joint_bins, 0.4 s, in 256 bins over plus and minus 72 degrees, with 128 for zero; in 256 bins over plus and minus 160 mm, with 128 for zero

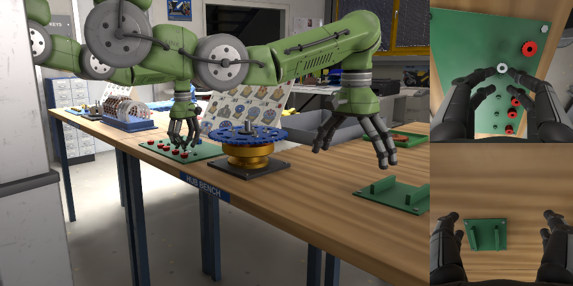R joints 28 -15 77 43 132 132 23, 459 -402 961, 0 -1 -100, 16 99 -1, 126, tips 19 -81 143, 18 80 143, -18 81 143, -18 -81 143. L joints -1 -20 82 28 36 -110 31, 495 191 888, 0 0 -100, -100 9 0, 19, tips 18 18 147, 18 -18 147, -18 -18 147, -18 18 147. Torso joints 794. Base. Camera -272 -695 1183, 70 67 -25, 69 -72 -3

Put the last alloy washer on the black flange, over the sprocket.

128 128 128 128 128 128 128 255 128 128 128 128 128 128 128 128 128 128 128 128 128 128 127 128 128 129 128 38 128 128 128 128 128 128 128 128 128 128 128 128 128 128 128 128
